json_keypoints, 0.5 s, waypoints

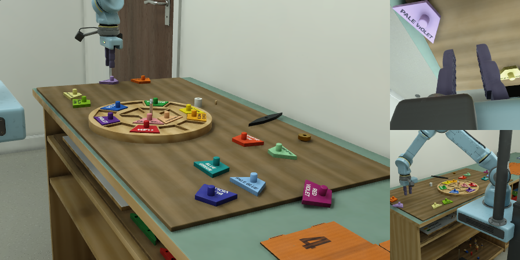R 527 286 850, 0 0 -100, -2 -100 0, 25. Base. Camera -7 -1178 1126, 49 82 -31, 86 -50 4
{"arm": {"points": [526.9, 285.6, 969.7, 527.6, 308.4, 849.8, 526.7, 263.9, 849.5]}, "base": [0.0, 0.0, 0.000]}

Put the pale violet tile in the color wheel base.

{"arm": {"points": [544.4, 333.9, 940.5, 546.9, 356.8, 820.6, 544.3, 312.4, 820.3]}}
